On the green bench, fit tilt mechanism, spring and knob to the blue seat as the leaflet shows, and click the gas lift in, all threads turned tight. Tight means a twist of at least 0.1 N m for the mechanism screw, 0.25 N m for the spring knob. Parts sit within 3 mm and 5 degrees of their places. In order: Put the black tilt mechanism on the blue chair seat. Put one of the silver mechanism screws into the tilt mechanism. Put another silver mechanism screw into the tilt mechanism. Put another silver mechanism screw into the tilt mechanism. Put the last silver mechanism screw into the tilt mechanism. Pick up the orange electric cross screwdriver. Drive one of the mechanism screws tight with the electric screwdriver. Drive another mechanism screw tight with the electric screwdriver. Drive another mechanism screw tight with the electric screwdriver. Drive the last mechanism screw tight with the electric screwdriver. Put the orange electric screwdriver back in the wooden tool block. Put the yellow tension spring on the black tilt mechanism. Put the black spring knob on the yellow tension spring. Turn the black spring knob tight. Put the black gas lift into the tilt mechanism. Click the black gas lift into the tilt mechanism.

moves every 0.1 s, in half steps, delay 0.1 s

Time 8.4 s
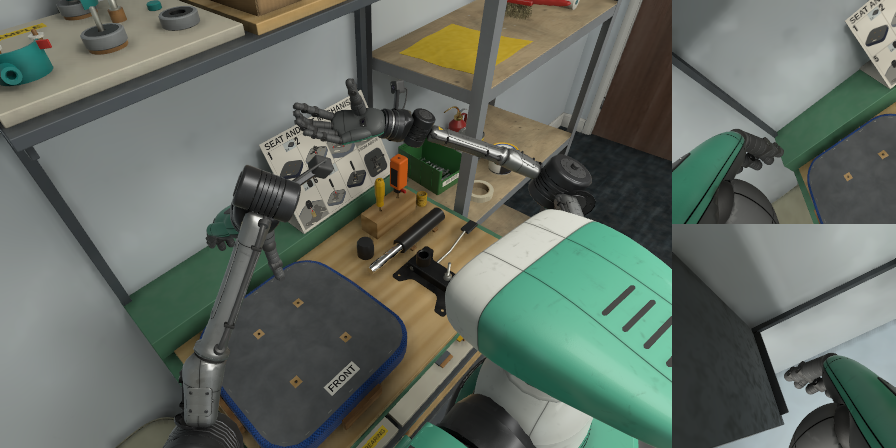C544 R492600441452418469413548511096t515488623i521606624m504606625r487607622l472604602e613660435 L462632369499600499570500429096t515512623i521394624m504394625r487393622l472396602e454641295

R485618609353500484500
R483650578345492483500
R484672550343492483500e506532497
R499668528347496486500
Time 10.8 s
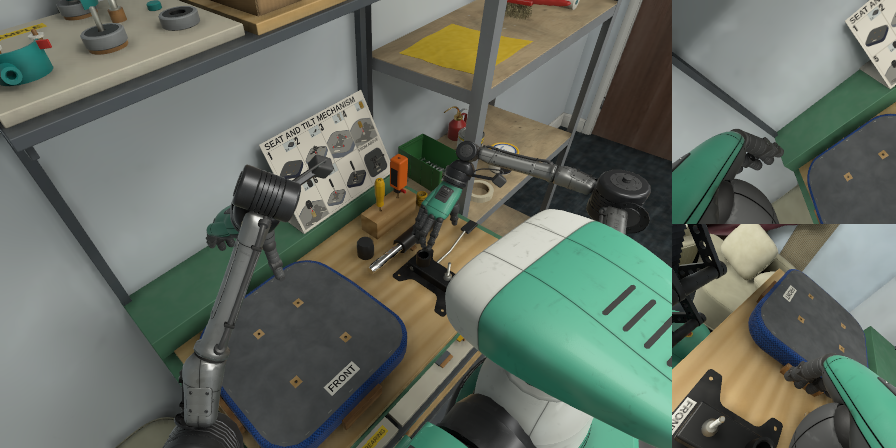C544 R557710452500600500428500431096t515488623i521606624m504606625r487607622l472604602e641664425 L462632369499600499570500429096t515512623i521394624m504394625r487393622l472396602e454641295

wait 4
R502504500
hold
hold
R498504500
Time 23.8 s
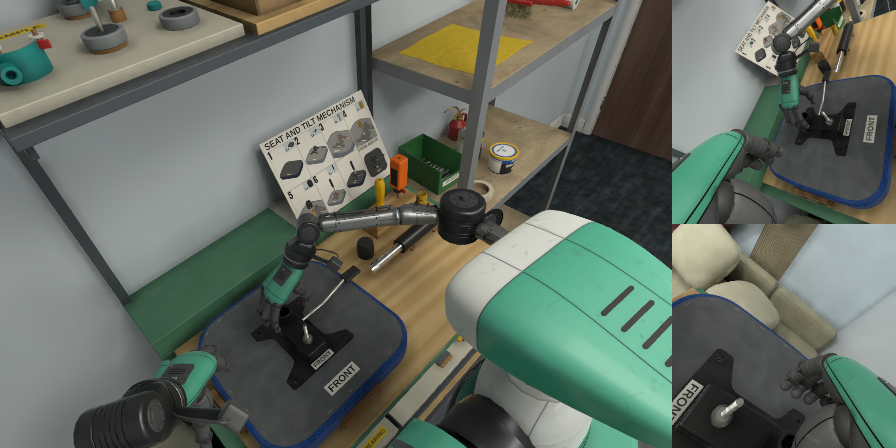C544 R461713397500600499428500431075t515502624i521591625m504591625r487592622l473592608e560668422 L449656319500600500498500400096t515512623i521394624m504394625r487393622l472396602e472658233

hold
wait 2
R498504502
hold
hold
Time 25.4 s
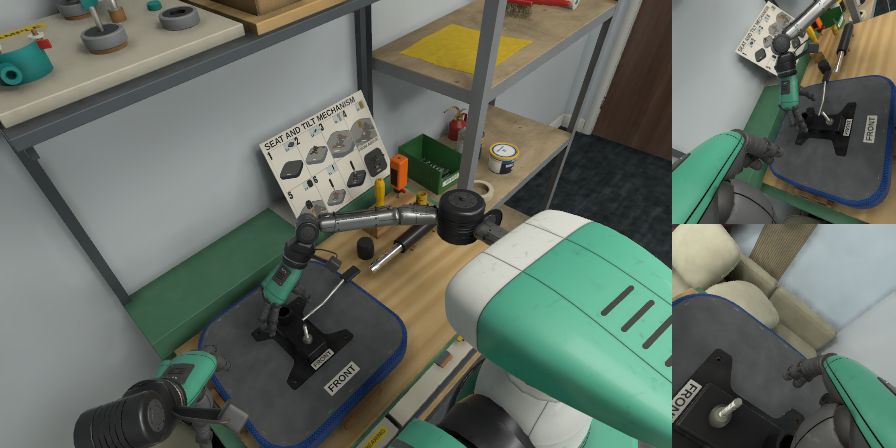C544 R461713397500600499428500431096t515488623i523605624m506606625r490540571l479538566e559668421 L449656319500600500498500400096t515512623i521394624m504394625r487393622l472396602e472658233

R500498500t500509501i500492501m500495500r500500495l501500496
R502478500t500515501i500487501m500489500
R510460503t500516501i500485501m500487500
R536458516500504500500t500514500i500487500m500487500
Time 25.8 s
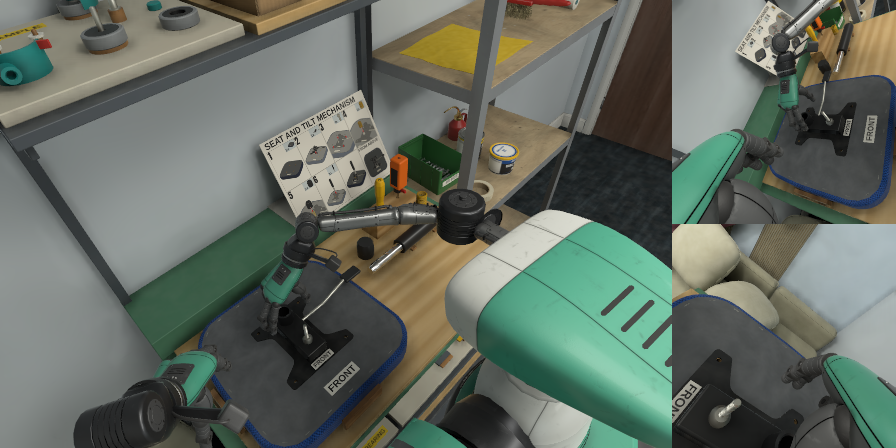C544 R461711397500600499428500431089t515496624i523598625m506601625r490540567l479539560e559667421 L449656320500600500498500400096t515512623i521394624m504394625r487393622l472396602e472658233

R565472528500508500500t500514500i500487500m500487500
R586494538500510500500t500514500i500488500m500488500e591490547
R596516542500510500500t500513500i500488500m500488500e601498544
R600528542500510500500t500511500i500488500m500488500e604504537
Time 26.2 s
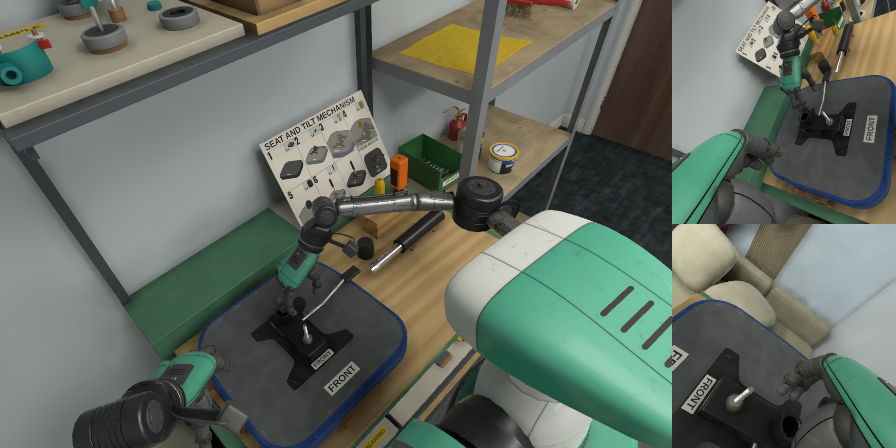C544 R472705402500600500425500434055t515513624i523581625m506585625r490540566l479539559e572665429 L449656319500600500498500400096t515512623i521394624m504394625r487393622l472396602e472658233

R600532540498510498500t500509500i500488500m500488500
R596526542498510498500t500508500i500495500m500489500
R598528542498512498500t500502500i500495500m500496500
R598528542500512500500t500502500m500496500
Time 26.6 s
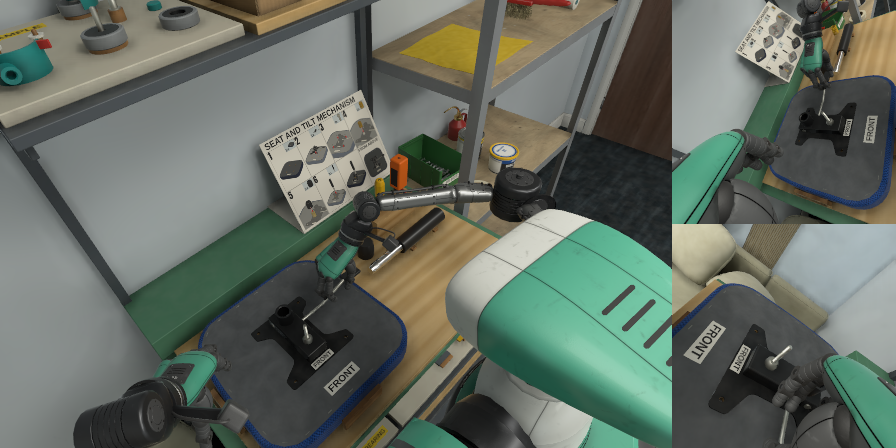C544 R493710411500600500420500440029t515525624i523568625m506570625r490540566l479539559e594667435 L449656320500600500498500400096t515512623i521394624m504394625r487393622l472396602e472658233

R598528542500510500500t500499500i500499500m500499500e605500494
R598528542500510498500t500505499i500498499m500497499r500501499l500501499e600494488
R598528540498510498500t500499500i500499500m500501500r500501500l500501500e599496480
R596528540498510498500t500504500i500497500m500499500r500500499e596498473
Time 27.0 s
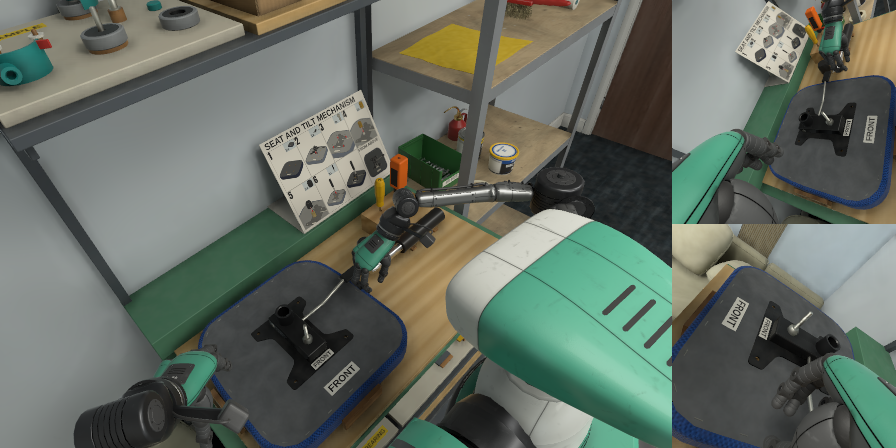C544 R513716420499600500415499447025t515527624i523566625m506567625r490540566l479539559e617668434 L449656320500600500498500400096t515512623i521394624m504394625r487393622l472396602e472658233

R596526542500510498500t500500501i500500501m500499501r500500501l500500501e588492468
R598528542500512498500t500503500i500499500m500499500r500499500
R598526542500512500500t500499500i500501500m500499500r500500501
R598528542500510500500
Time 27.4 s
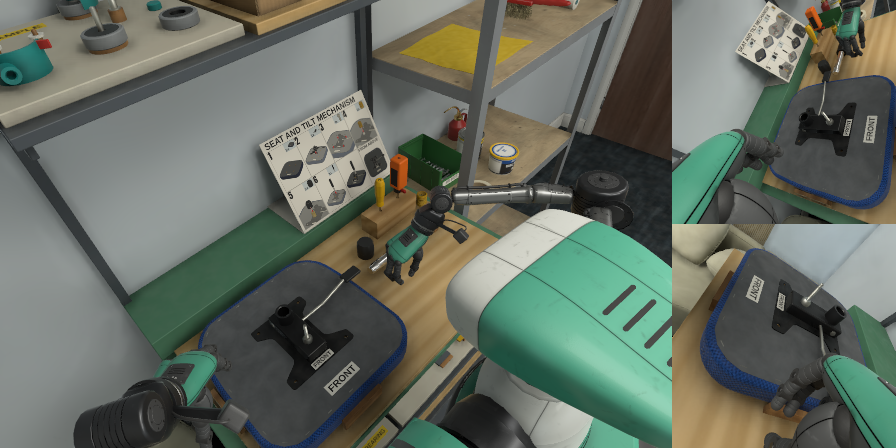C544 R534721429500600500411500454021t515529624i523565626m506566625r490540566l479540560e636667427 L449656320500600500498500400096t515512623i521394624m504394625r487393622l472396602e472658233

R596528542500510498500
R596526542498512498500
R596526542498512500500
R596528542500510500500
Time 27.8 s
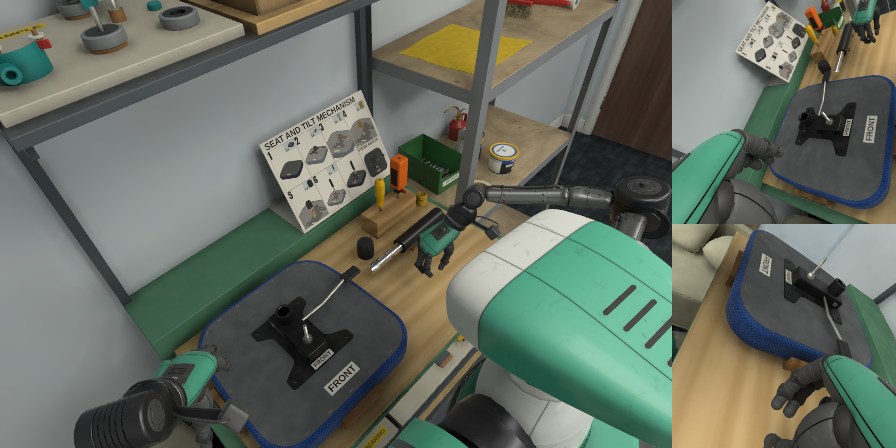C544 R554727438500600500408500462022t515528624i523565625m506566625r490540566l479539560e651664418 L449656319500600500498500400096t515512623i521394624m504394625r487393622l472396602e472658233

R596528542500510500500
R598528542500510498500e537492458
R598526542500512498500
R596526542500512500500
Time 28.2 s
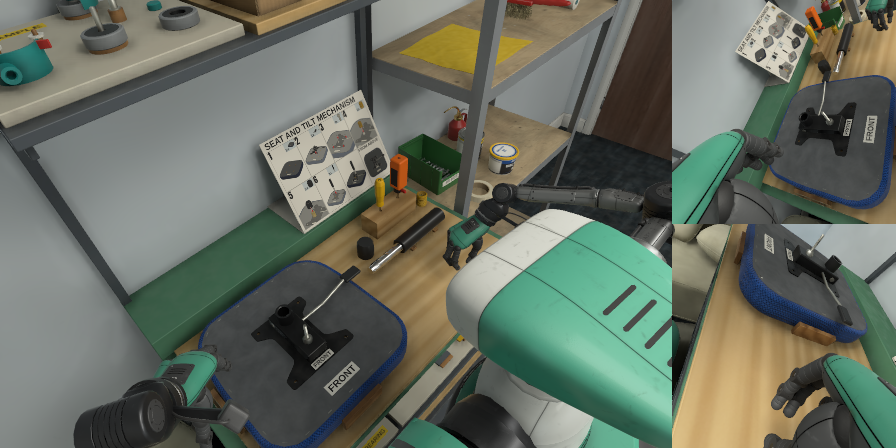C544 R575732447500600500405500469023t515528624i523565625m506566625r490540566l479539560e660661408 L449656319500600500498500400096t515512623i521394624m504394625r487393622l472396602e472658233

R596528542500510500500
R596528542500510500500
R596528542500510498500
R592526539500510498500
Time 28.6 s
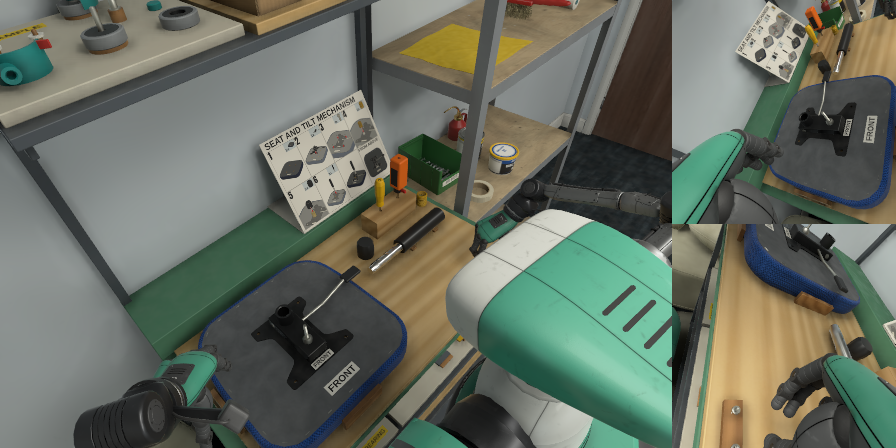C544 R595738456499600500403499477023t515528624i523565625m506566625r490540566l479539560e664660403 L449656319500600500498500400096t515512623i521394624m504394625r487393622l472396602e472658233

R582524536500510500500
R563518528500508500500
R544514519
R521508511500502498500
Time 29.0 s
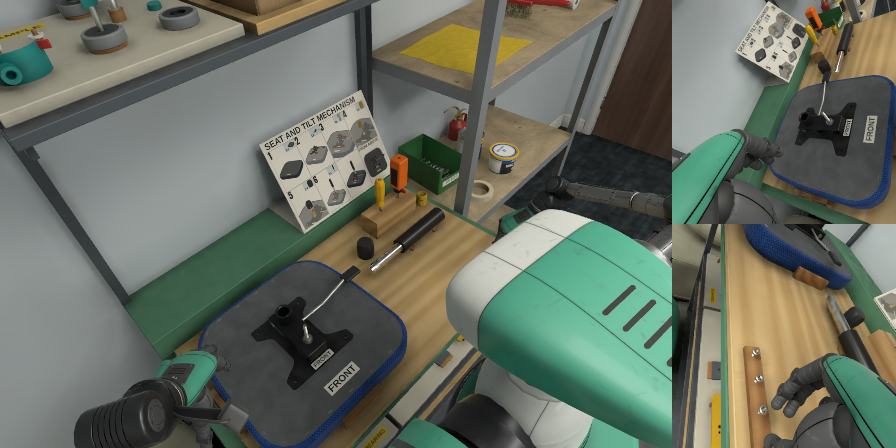C544 R612742464499600500401499484023t515528624i523565625m506566625r490540566l479539560e664660402 L449656320500600500498500400096t515512623i521394624m504394625r487393622l472396602e472658233

hold
R500502500
hold
R500506500
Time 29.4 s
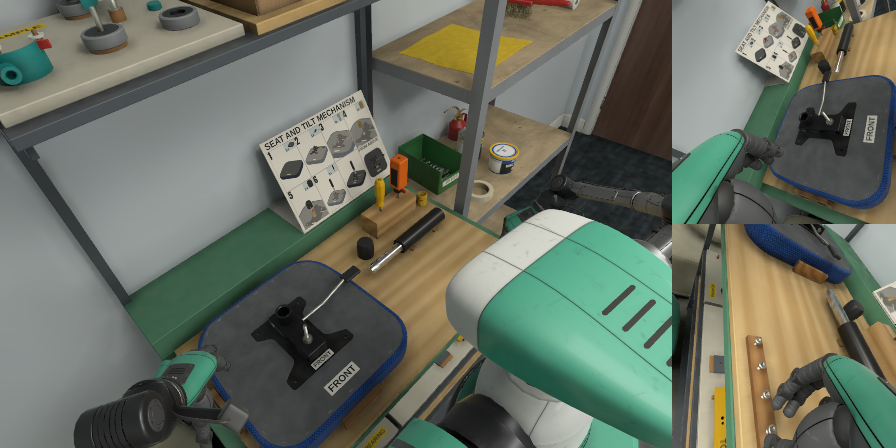C544 R615743465500600500401500485023t515528624i523565625m506566625r490540566l479539560e664660402 L449656319500600500498500400096t515512623i521394624m504394625r487393622l472396602e472658233

R497518506
R497528510
R497530512
R497526510
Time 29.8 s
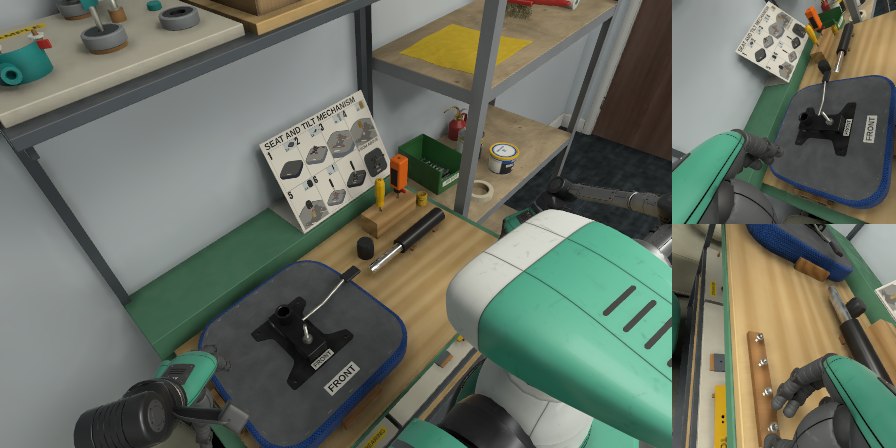C544 R615746466500600500401500485023t515528624i523565625m506566625r490540566l479539560e663661404 L449656319500600500498500400096t515512623i521394624m504394625r487393622l472396602e472658233

hold
hold
R500502500
hold
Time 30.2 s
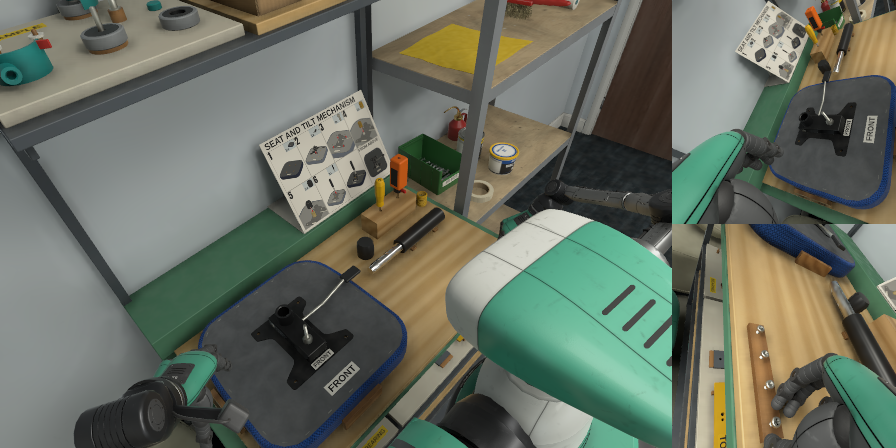C544 R614749467500600500401500485023t515528624i523565625m506566625r490540566l479539560e662662406 L449656320500600500498500400096t515512623i521394624m504394625r487393622l472396602e472658233

hold
R500504500
R500506500
R500508500
R500510500
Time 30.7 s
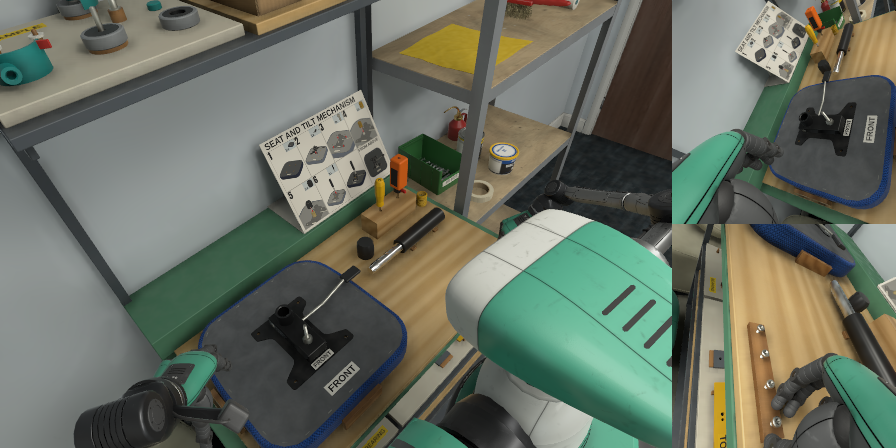C544 R614749467500600500401500485022t515528624i523565625m506566625r490540566l479539560e661662406 L449656320500600500498500400096t515512623i521394624m504394625r487393622l472396602e472658233

R500510500
R502502500
hold
Ri501501500
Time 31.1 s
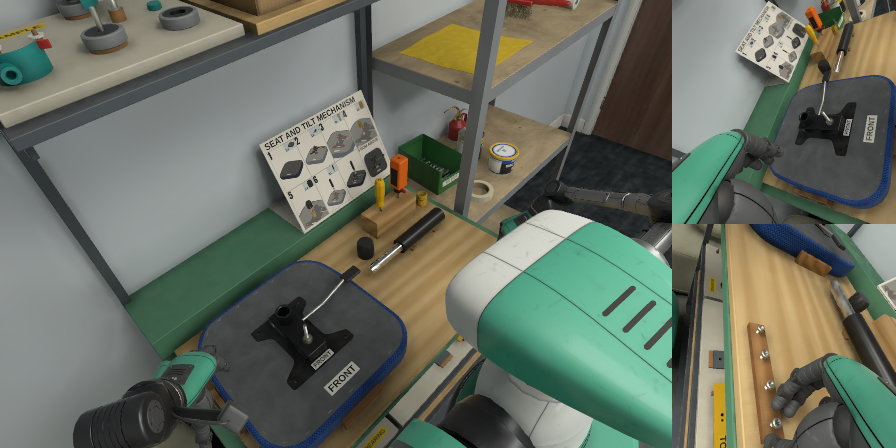C544 R614749467500600500401500485022t515528624i523565625m506566625r490540566l479539560e661662406 L449656319500600500498500400096t515512623i521394624m504394625r487393622l472396602e472658233

hold
Ri500501500
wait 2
R502504496
R504504497
hold
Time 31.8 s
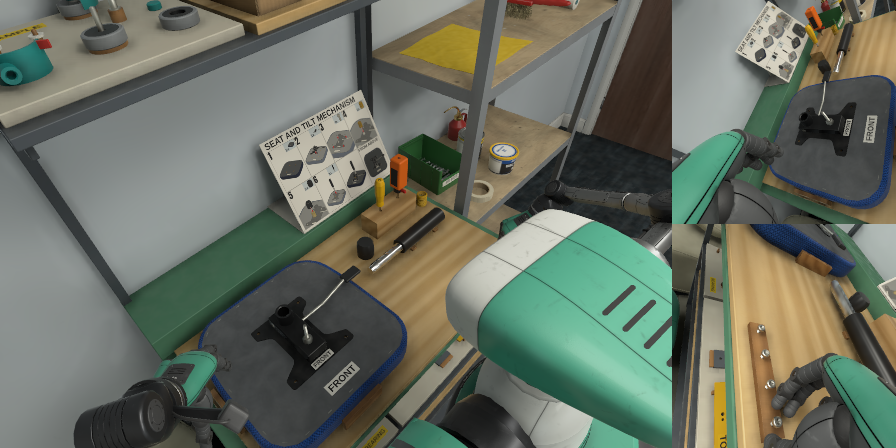C544 R614749467500600500401500485023t515528624i523565625m506566625r490540566l479539560e662662406 L449656320500600500498500400096t515512623i521394624m504394625r487393622l472396602e472658233

hold
Ri500499500
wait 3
Rt500505500i500496500m500496500
hold
Ri500495500m500496500
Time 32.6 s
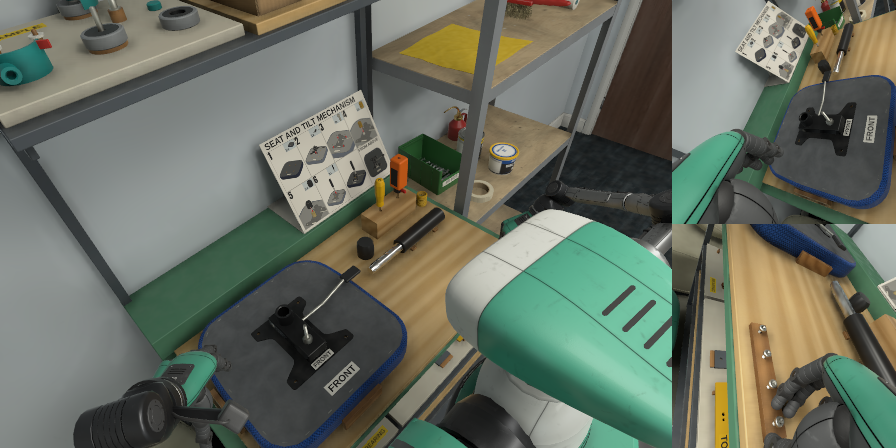C544 R615749467500600500401500485019t515530624i524564625m506564625r490540566l479539560e662662406 L449656319500600500498500400096t515512623i521394624m504394625r487393622l472396602e472658233

Rt500504500i500495500m500496500
Rt500504500i500495500m500496500
Ri500494500m500496500
R502504500t500504500i500494500m500495500
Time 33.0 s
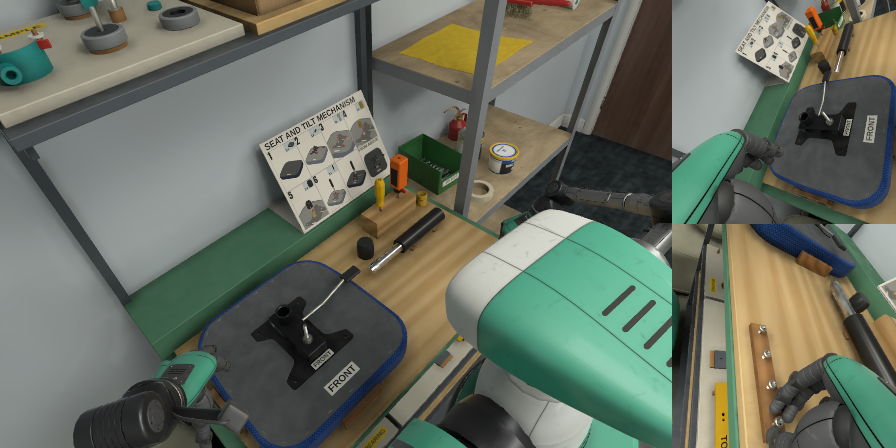C544 R615749467500600500401500485009t515535624i524560626m506559625r490540566l479539560e662662406 L449656319500600500498500400096t515512623i521394624m504394625r487393622l472396602e472658233

Rt500504500i500494499m500495500
Rt500504500i500493499m500495500
Rt500503499i499498499m500499499r500500499
Rt500507497i499497499m500498498r500500498l500500498
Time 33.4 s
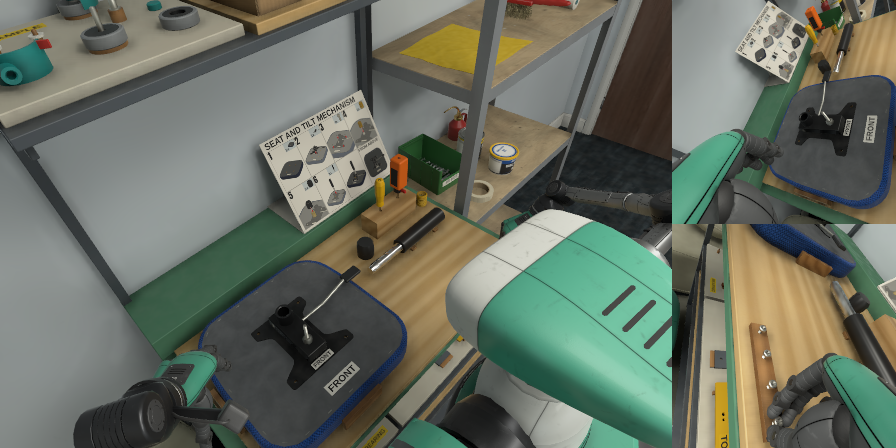C544 R615749467500600500401500485003t515537625i524554626m506555626r490540566l479539560e662662406 L449656319500600500498500400096t515512623i521394624m504394625r487393622l472396602e472658233

Rt501512495i498497498m500496497r500500497
Ri499495498r500500497l501500497
Rt501510497i499494498m499494498r500500497
Rr500500497l501501498
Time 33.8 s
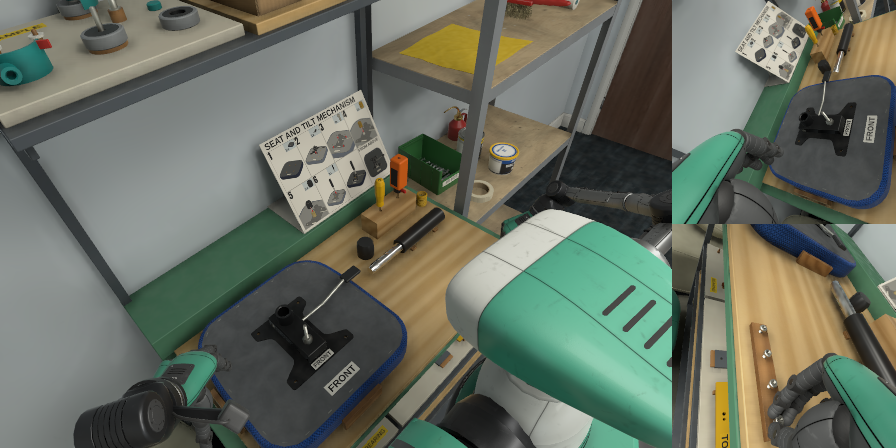C544 R615749467500600500401500485001t516539623i524555625m506556625r490540563l479540557e662662406 L449656319500600500498500400096t515512623i521394624m504394625r487393622l472396602e472658233

Rr500500497l501501498
Rr500500497l500500498
R500494500t500507497i499496498m501497498r500500497l500500498
R498474500t500506498l500500498
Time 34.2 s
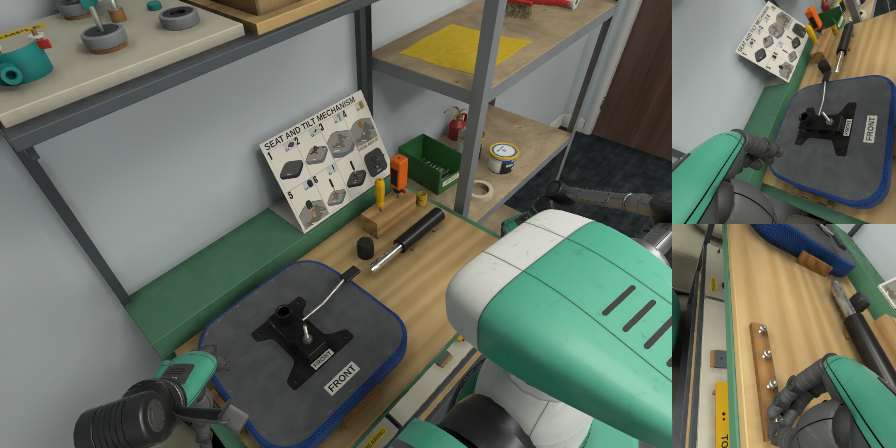C544 R615749467500600500401500485000t516539624i524554625m505555625r490540560l479540555e662662406 L449656319500600500498500400096t515512623i521394624m504394625r487393622l472396602e472658233

R487454492t500505498i499497499m500498499r500501498l500501498
R464446480m500498499l500501498
R440452467t500505498r500502499
R421470456t500504499i499497499
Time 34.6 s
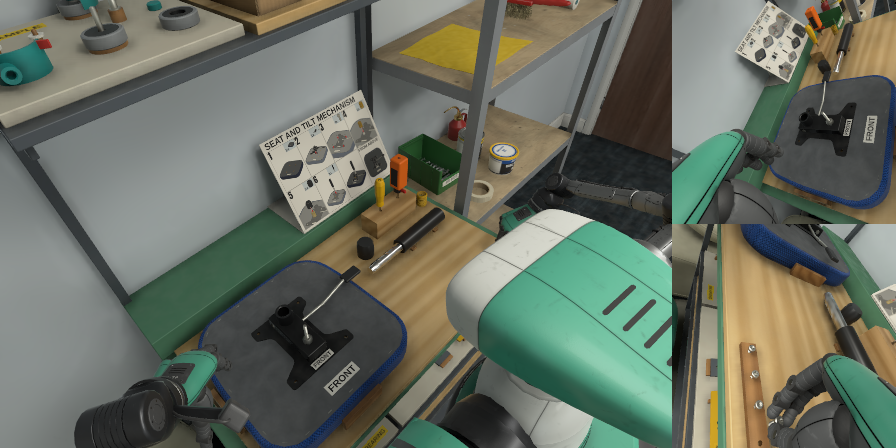C544 R610740464500600500401500485001t516539624i524554625m506555625r490541558l478541552e664659402 L449656320500600500498500400096t515512623i521394624m504394625r487393622l472396602e472658233

R411484449l500500501
R407490449r499500501
R407488449i499498499
R408488447
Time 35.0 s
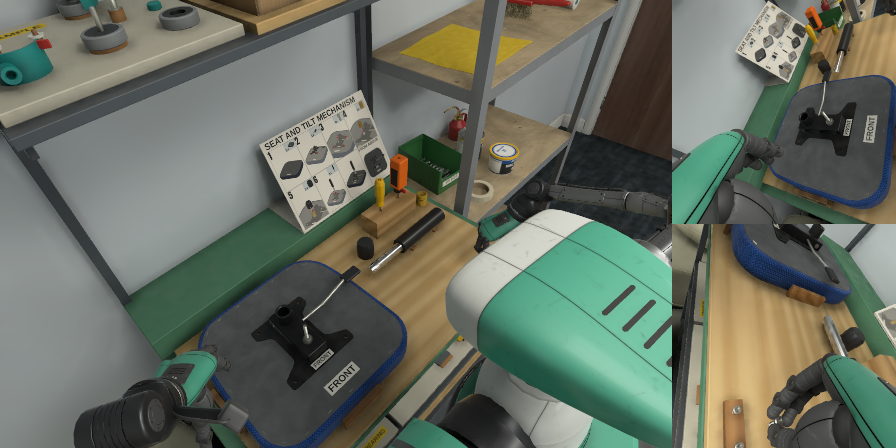C544 R592735453500600500401500485002t516538624i524554625m506555625r490542558l478541553e665658401 L449656320500600500498500400096t515512623i521394624m504394625r487393622l472396602e472658233

R408490447r500500501l501499501
R407490449t501504499
R407490449502500500500
R407488449
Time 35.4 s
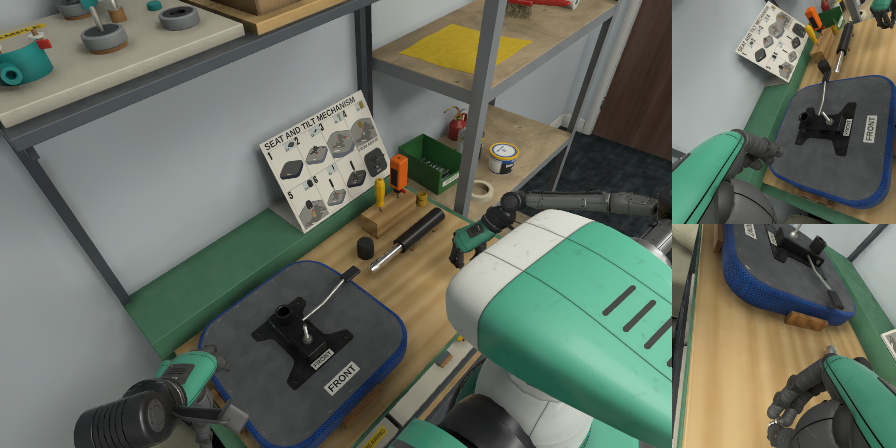C544 R572732442500600500401500485002t516538624i524554625m506555625r490542559l479540554e662658405 L449656319500600500498500400096t515512623i521394624m504394625r487393622l472396602e472658233

R407488449
R407488449
R407490449
R408490447
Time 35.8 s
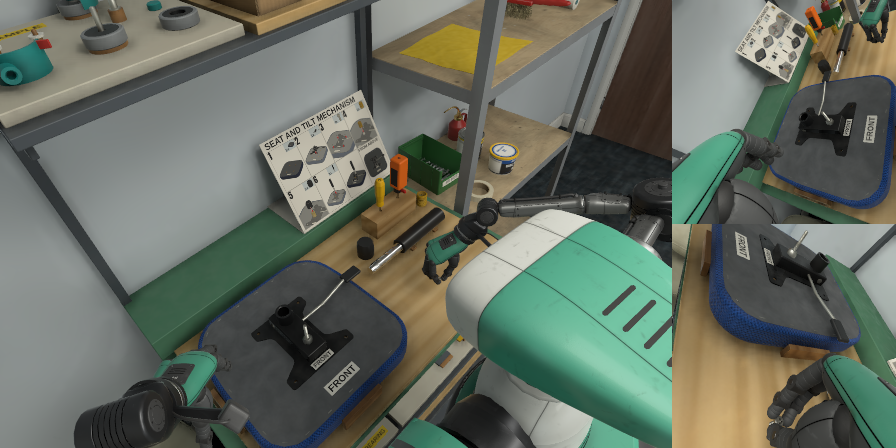C544 R552729431500600500401500484002t516538624i524554625m506555625r490542559l479540554e655661413 L449656319500600500498500400096t515512623i521394624m504394625r487393622l472396602e472658233

R407490449500502500500
R407490449e430526550
R407488449
R407488449
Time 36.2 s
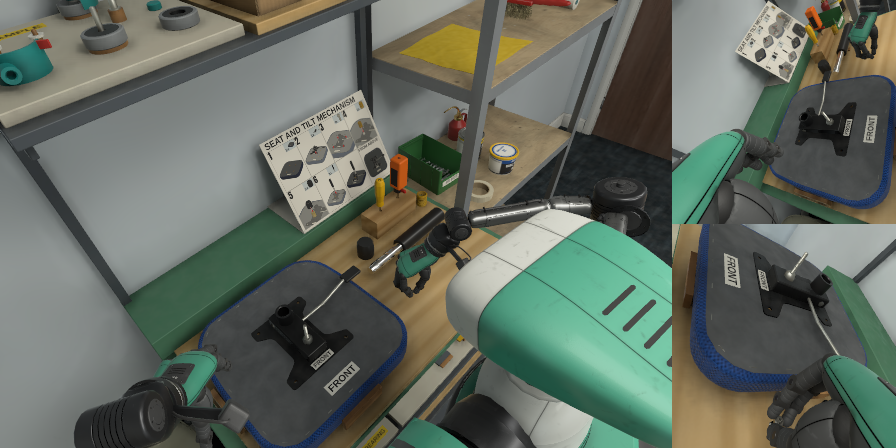C544 R533727420500600500401500485002t516538624i524554625m506555625r490542559l479540554e642668424 L449656320500600500498500400096t515512623i521394624m504394625r487393622l472396602e472658233

R408490447
R407488449
R407488449
R407488449e395510518
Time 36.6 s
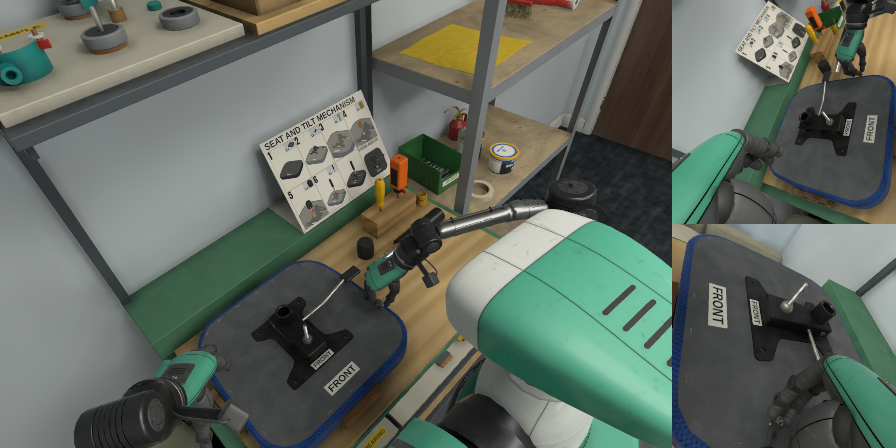C544 R513724409500600500401500485002t516538624i524554625m506555625r490542559l479540554e622674432 L449656320500600500498500400096t515512623i521394624m504394625r487393622l472396602e472658233

R409490449502500502500e394504510
R411490449e395502502
R425502455
R451526472
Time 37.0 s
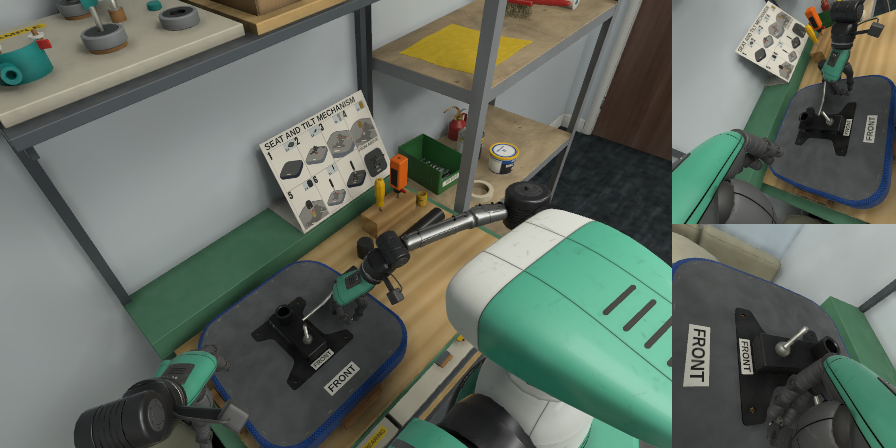C544 R494721397500600500401500485002t516538624i524554625m506555625r490542559l479540554e600676434 L449656319500600500498500400096t515512623i521394624m504394625r487393622l472396602e472658233

R477542487
R494538497
R502524500
R502512500
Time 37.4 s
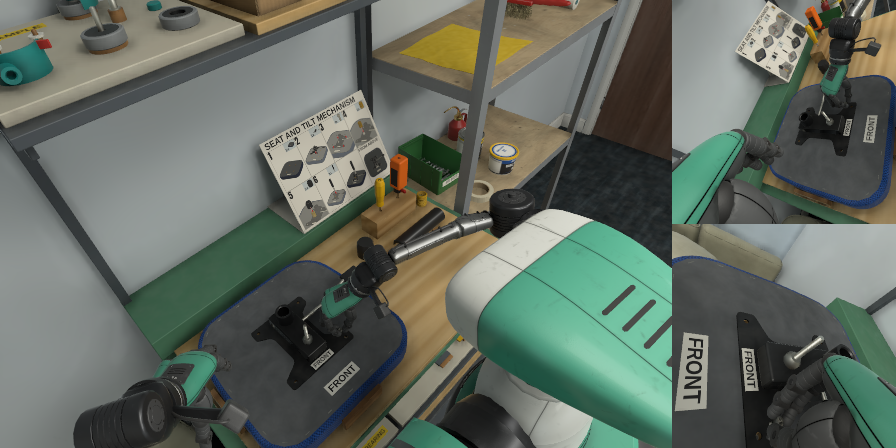C544 R489728395500600500401500485002t516538624i524554625m506555625r490542559l479540554e592679433 L449656320500600500498500400096t515512623i521394624m504394625r487393622l472396602e472658233

hold
hold
hold
R510506499
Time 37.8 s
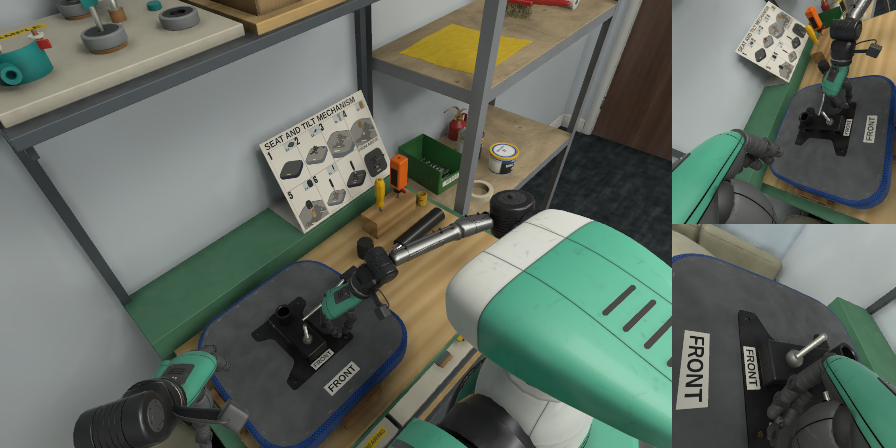C544 R489729395500600500401500485002t516538624i524554625m506555625r490542559l479540554e592680433 L449656319500600500498500400096t515512623i521394624m504394625r487393622l472396602e472658233

R516508498
R516510498
R508512499
R502514502
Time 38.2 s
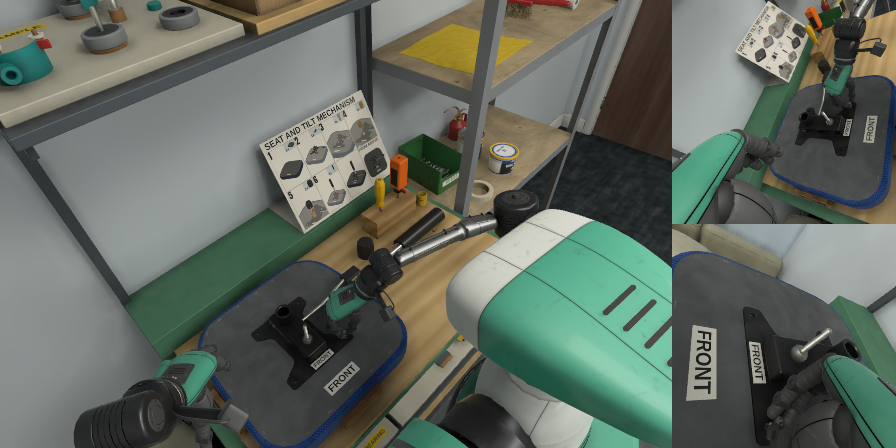C544 R492730395499600500401499485002t516538624i524554625m506555625r490542559l479540554e594680433 L449656319500600500498500400096t515512623i521394624m504394625r487393622l472396602e472658233

R498512502
R498508502
hold
hold
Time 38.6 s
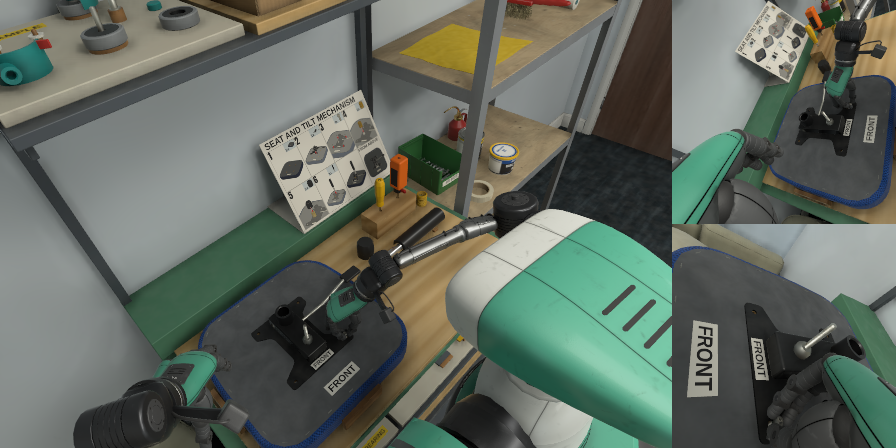C544 R492732395500600500401500485002t516538624i524554625m506555625r490542559l479540554e594681433 L449656320500600500498500400096t515512623i521394624m504394625r487393622l472396602e472658233

hold
R500504500
R500506500
Rt500505499i500498500m500499500
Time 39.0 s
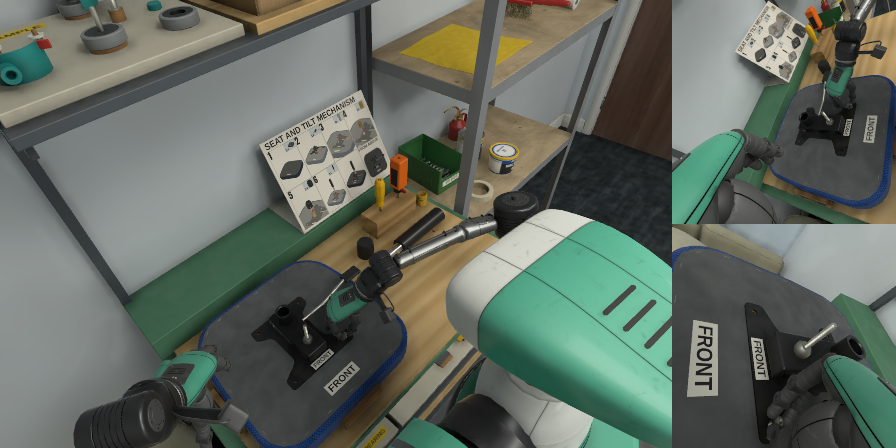C544 R492732395500600500401500485002t516538624i524554625m506555625r490542559l479540554e594681433 L449656319500600500498500400096t515512623i521394624m504394625r487393622l472396602e472658233

R500504500
hold
hold
R500504500
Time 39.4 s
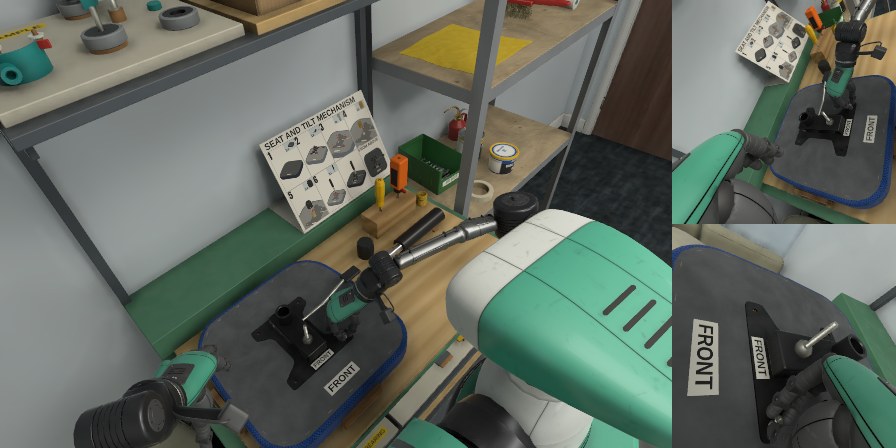C544 R492732395500600500401500485002t516539624i525555626m506556625r490542559l479540554e594681433 L449656319500600500498500400096t515512623i521394624m504394625r487393622l472396602e472658233

R500506500t500503499i499498499
R500506500t500501500i500499500m500499500
Rt500499500i500501500m500501500
R500504500i500502500m500502500
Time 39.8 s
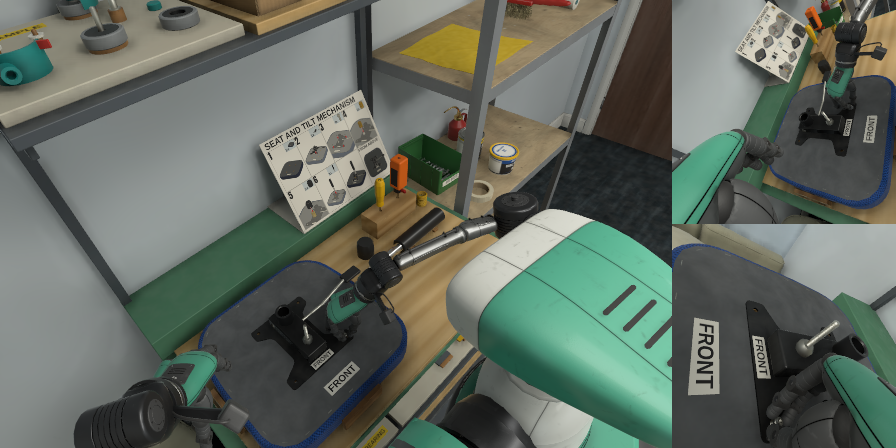C544 R492733395500600500401500485003t516537625i525554626m506556626r490542559l479540554e594682433 L449656320500600500498500400096t515512623i521394624m504394625r487393622l472396602e472658233

Rt500499500i500503500m500503500
Rt500498500i500504500m500503500
Rt500494500i501509500m500505500r500500501l500500501
Rt499492500i500511500m500505500r500499503l500500502
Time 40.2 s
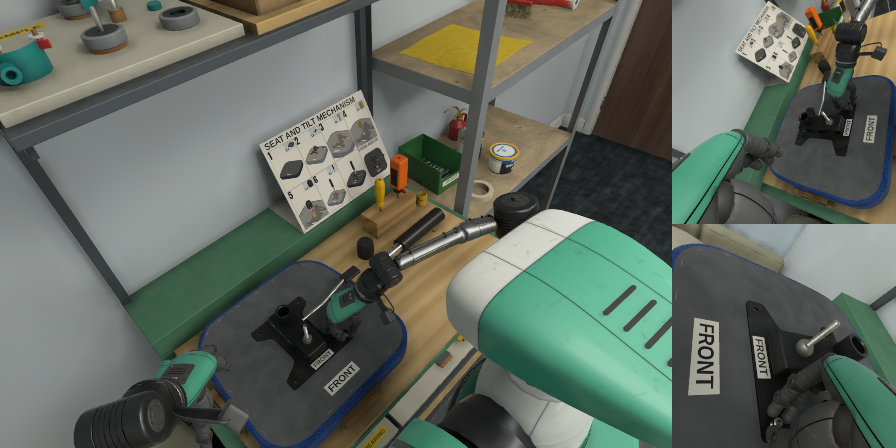C544 R492733395500600500401500485007t516536625i524557625m506559625r490542559l479540554e594682433 L449656319500600500498500400096t515512623i521394624m504394625r487393622l472396602e472658233

Rt499492500i500510500r500499505l500500503
Rt499494499i499506500r500499505l500500503
Rt499497499i499503500r500499503
Rt500502500i499501500m500501500r500500502l500500502
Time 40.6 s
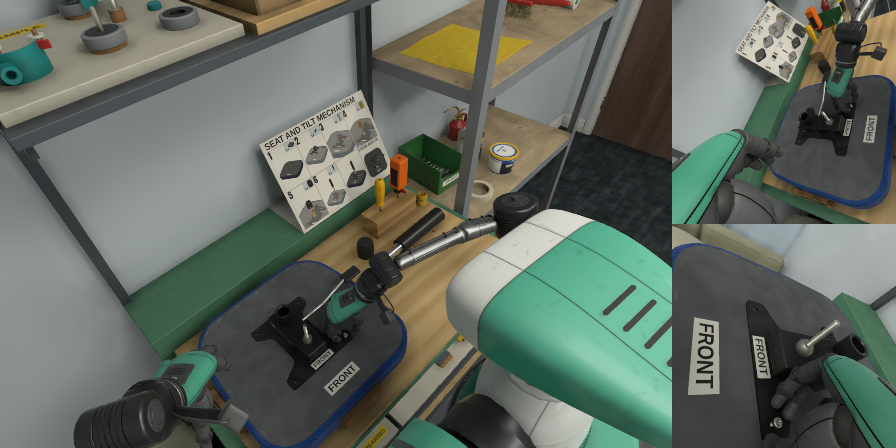C544 R492733395500600500401500485023t515527624i524567625m506563625r490540564l478540557e594682433 L449656319500600500498500400096t515512623i521394624m504394625r487393622l472396602e472658233

Ri499500500m500502500
Ri500499500
Rt500502500i500498500m500501500l501499501
R500498500t500499500i500499500m500502500
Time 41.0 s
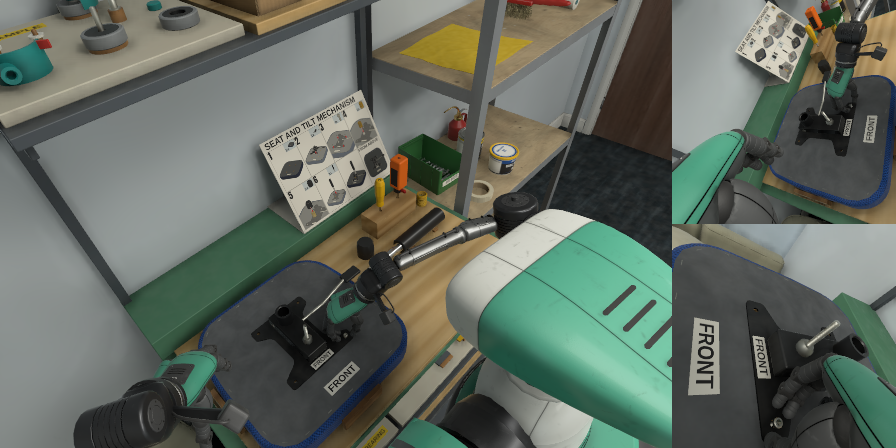C544 R492733395500600500401500485021t515529624i523567625m506565625r490540566l478540559e594682433 L449656319500600500498500400096t515512623i521394624m504394625r487393622l472396602e472658233

R502482500
R508464503m500501500
R530460516
R557468531i501499500m500499500
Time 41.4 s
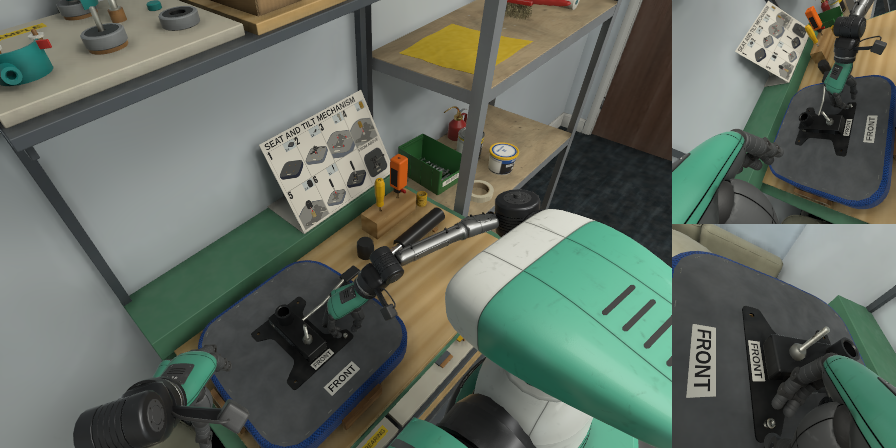C544 R493728395499600500401499485023t515528624i523566625m506566625r490540566l479539559e595680433 L449656319500600500498500400096t515512623i521394624m504394625r487393622l472396602e472658233

R577486543e590470507
R589506549
R593516551
R591516549
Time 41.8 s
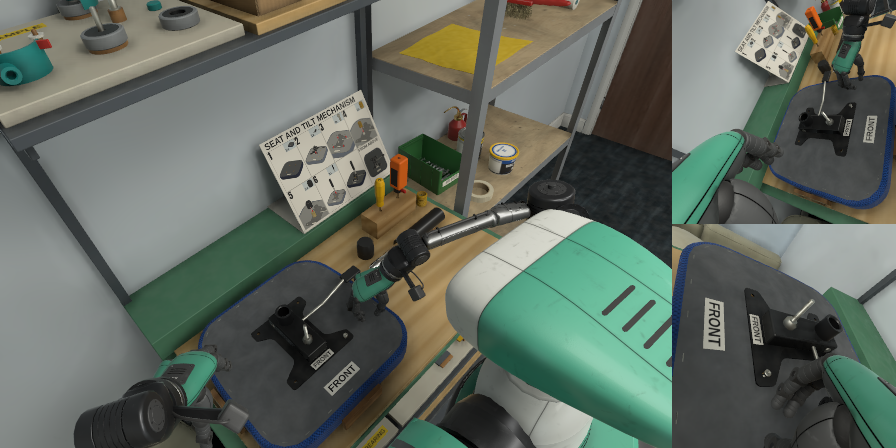C544 R510726405499600501401499485022t515528624i524565625m506565625r490540566l479539559e612675434 L449656320500600500498500400096t515512623i521394624m504394625r487393622l472396602e472658233

R591516549
R591516549498500498500
R591518549
R591518551
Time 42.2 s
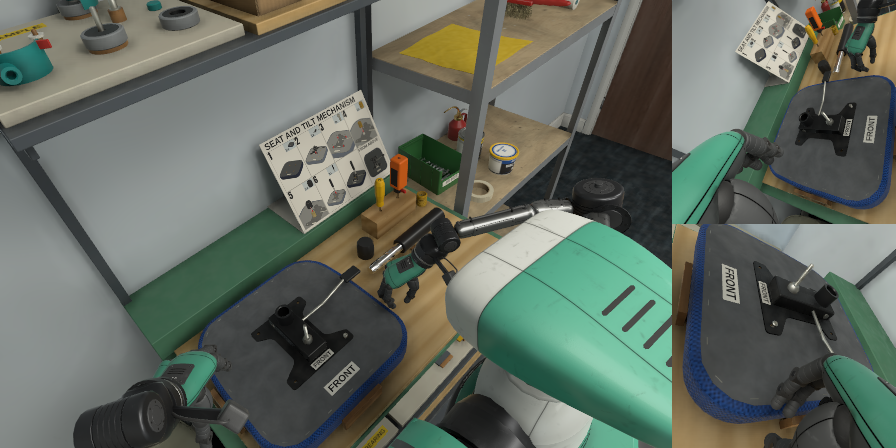C544 R529729416500600500401500485022t515528624i524565625m506565625r490540566l479539559e634671428 L449656319500600500498500400096t515512623i521394624m504394625r487393622l472396602e472658233

R593516549
R591514549
R591516549
R591518551
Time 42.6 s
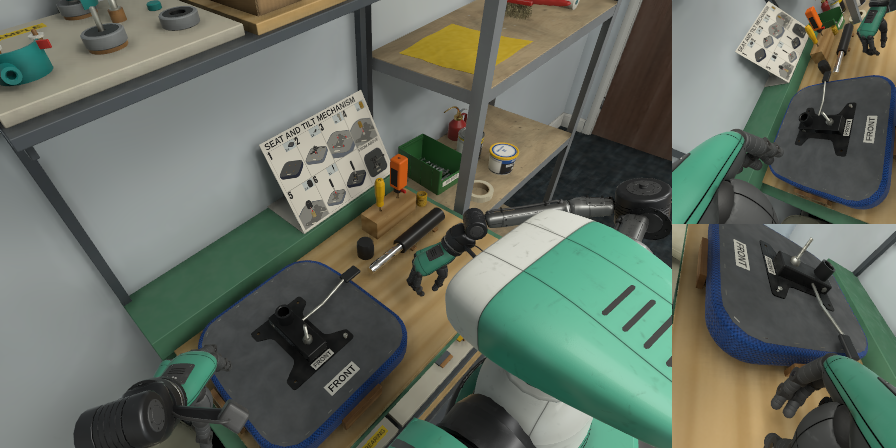C544 R548732426500600500401500485022t515528624i524565625m506565625r490540566l479539559e650665418 L449656319500600500498500400096t515512623i521394624m504394625r487393622l472396602e472658233

R591518551
R591516551e540480454
R591516551
R591516549
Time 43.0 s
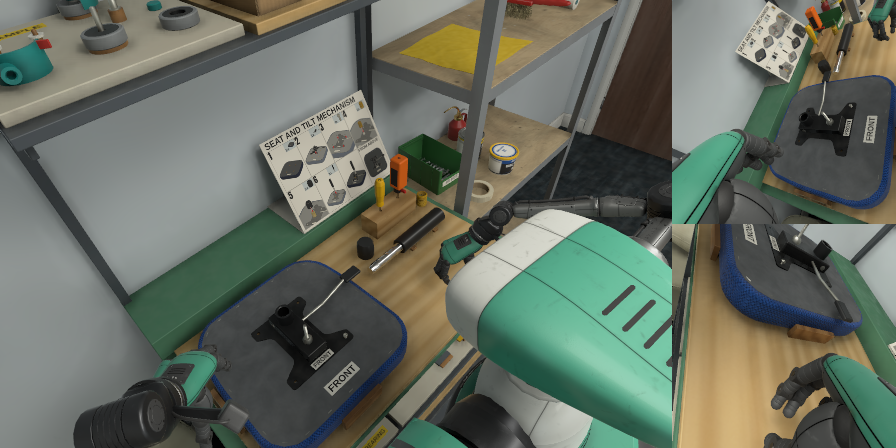C544 R567735438500600501401500486022t515528624i524565625m506565625r490540566l479539559e660659408 L449656320500600500498500400096t515512623i521394624m504394625r487393622l472396602e472658233

R593518549498498500500
R591516551
R591516551
R591516549
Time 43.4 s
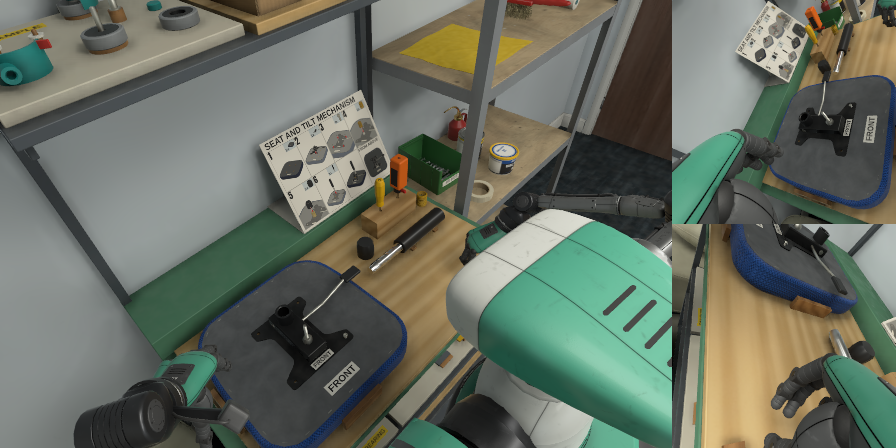C544 R587738448500600500401500485022t515528624i524565625m506565625r490540566l479539559e664657402 L449656319500600500498500400096t515512623i521394624m504394625r487393622l472396602e472658233

R585516546
R577514543
R560512533
R544508523
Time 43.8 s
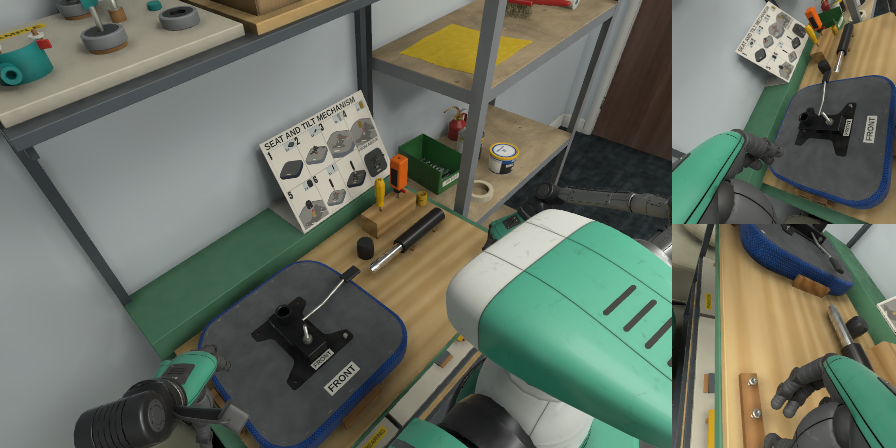C544 R604741458500600500401500485022t515528624i524565625m506565625r490540566l479539559e665657400 L449656319500600500498500400096t515512623i521394624m504394625r487393622l472396602e472658233

R523506513
hold
hold
hold
